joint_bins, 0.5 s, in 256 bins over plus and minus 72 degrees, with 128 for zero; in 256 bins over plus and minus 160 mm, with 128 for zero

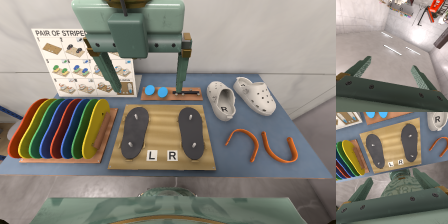R joints 145 7 -93 100 164 -103 123, 347 39 311, 0 0 -100, 0 -100 0, 110. L joints 135 0 89 112 141 -66 -40, 101 618 493, -91 34 25, -38 -92 -12, 110. Torso joints 244. Base. Head 0 55. Camera 179 0 458, 57 0 -82, 0 -100 0

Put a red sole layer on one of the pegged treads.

128 128 128 128 128 128 128 255 85 159 125 128 136 74 145 255 128 128 128 128 128 128
